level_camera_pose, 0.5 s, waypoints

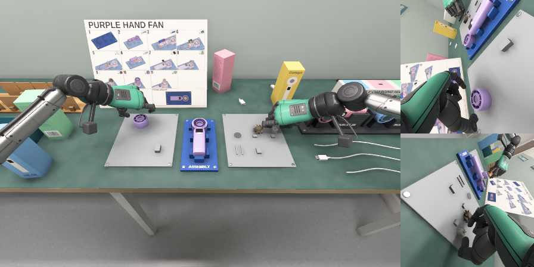R 252 432 412, -3 90 44, -100 -3 0, 13, tips 17 27 106, 17 67 108, 7 43 74, -10 40 66, -21 39 59. L -210 406 452, -8 89 45, -97 3 -25, 41, tips 15 -9 117, 15 -85 118, 7 -43 74, -10 -40 66, -22 -39 59. Base. Head 0 39. Camera 450, 0 75 66, 100 0 0
R563608353497590544400497500013t500500500i500500500m500500500r500500500l500500500 L448602363492589545403503475041t500500500i500500500m500500500r500500500l500500500 B500500500 E500500

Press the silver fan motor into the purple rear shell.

R563610353497590544400497500003t500505500i501490500l501500499 Lt500501500
